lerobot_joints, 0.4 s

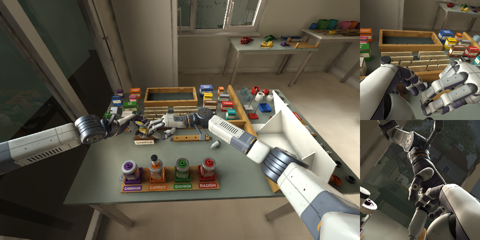R joints 49 20 -62 71 134 -54 -87, 535 83 192, -8 71 -70, -5 69 72, 61, tips 15 9 124, 24 85 126, 6 84 125, -10 42 56, -22 42 51. L joints 64 61 -82 115 52 -31 87, 536 122 220, -1 -71 -71, -100 -5 7, 46, tips 15 -16 124, 24 -77 125, 6 -77 125, -10 -40 66, -21 -39 59. Torso joints 866. Base. Camera 131 -3 699, 70 -3 -72, -4 -100 0
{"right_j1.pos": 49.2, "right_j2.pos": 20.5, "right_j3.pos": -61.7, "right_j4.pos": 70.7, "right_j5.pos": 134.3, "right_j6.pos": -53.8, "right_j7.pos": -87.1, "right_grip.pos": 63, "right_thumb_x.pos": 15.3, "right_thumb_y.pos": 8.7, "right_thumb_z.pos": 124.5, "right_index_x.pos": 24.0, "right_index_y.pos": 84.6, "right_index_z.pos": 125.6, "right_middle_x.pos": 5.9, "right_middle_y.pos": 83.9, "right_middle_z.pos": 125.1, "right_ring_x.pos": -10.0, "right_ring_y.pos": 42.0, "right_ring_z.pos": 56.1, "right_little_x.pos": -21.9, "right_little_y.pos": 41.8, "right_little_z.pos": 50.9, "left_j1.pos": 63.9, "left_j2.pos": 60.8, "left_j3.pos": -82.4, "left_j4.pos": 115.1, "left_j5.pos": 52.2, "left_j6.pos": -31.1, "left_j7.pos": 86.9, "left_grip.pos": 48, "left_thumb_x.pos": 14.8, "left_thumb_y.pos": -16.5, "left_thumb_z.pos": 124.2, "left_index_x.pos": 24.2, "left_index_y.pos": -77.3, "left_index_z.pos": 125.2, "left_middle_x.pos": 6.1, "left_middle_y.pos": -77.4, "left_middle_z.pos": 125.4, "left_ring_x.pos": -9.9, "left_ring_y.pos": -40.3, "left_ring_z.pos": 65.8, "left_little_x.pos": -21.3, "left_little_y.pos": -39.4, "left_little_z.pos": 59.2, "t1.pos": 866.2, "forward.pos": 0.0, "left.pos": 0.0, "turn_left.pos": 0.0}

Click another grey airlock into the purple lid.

{"right_j1.pos": 49.2, "right_j2.pos": 20.5, "right_j3.pos": -61.6, "right_j4.pos": 70.7, "right_j5.pos": 134.3, "right_j6.pos": -53.8, "right_j7.pos": -87.1, "right_grip.pos": 48, "right_thumb_x.pos": 15.9, "right_thumb_y.pos": 20.6, "right_thumb_z.pos": 124.5, "right_index_x.pos": 23.5, "right_index_y.pos": 78.2, "right_index_z.pos": 125.5, "right_middle_x.pos": 5.8, "right_middle_y.pos": 78.8, "right_middle_z.pos": 124.9, "right_ring_x.pos": -10.5, "right_ring_y.pos": 41.5, "right_ring_z.pos": 56.8, "right_little_x.pos": -21.2, "right_little_y.pos": 41.0, "right_little_z.pos": 51.6, "left_j1.pos": 61.7, "left_j2.pos": 57.3, "left_j3.pos": -83.0, "left_j4.pos": 114.0, "left_j5.pos": 45.2, "left_j6.pos": -31.3, "left_j7.pos": 92.3, "left_grip.pos": 14, "left_thumb_x.pos": 14.9, "left_thumb_y.pos": -33.8, "left_thumb_z.pos": 124.3, "left_index_x.pos": 23.5, "left_index_y.pos": -61.1, "left_index_z.pos": 125.3, "left_middle_x.pos": 6.1, "left_middle_y.pos": -61.1, "left_middle_z.pos": 125.5, "left_ring_x.pos": -9.9, "left_ring_y.pos": -40.3, "left_ring_z.pos": 66.0, "left_little_x.pos": -21.0, "left_little_y.pos": -39.4, "left_little_z.pos": 59.3, "t1.pos": 865.9, "forward.pos": 0.0, "left.pos": 0.0, "turn_left.pos": 0.0}
